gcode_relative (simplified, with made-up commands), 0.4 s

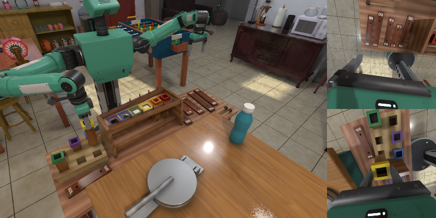R 582 -289 262, 0 0 -100, -100 1 0, 48. L 410 490 380, 0 0 -100, 0 -100 0, 110. Base. Camera 1243 -332 800, -65 44 -62, 55 83 2

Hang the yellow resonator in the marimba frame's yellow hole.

T1 G91 G1 X-3.9 Y21.6 Z87.5 A0.0 B0.1 C0.2 S39.8
